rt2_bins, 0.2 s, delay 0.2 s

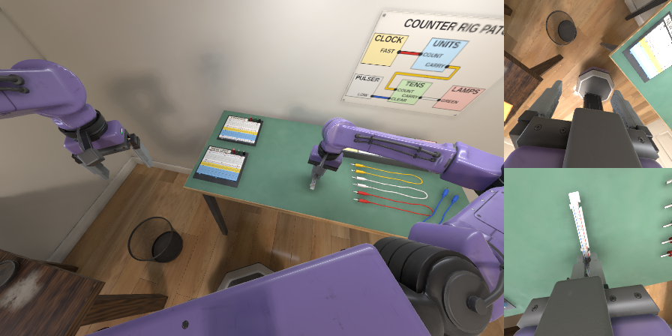R 405 -350 857, 0 0 -100, -61 -79 0, 12. L 460 220 1046, 0 0 -100, 10 -100 0, 94. Camera 120 -20 1418, 55 -15 -82, -27 -96 0

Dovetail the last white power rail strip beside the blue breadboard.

0 135 160 133 128 128 153 255 128 128 128 128 128 128 0
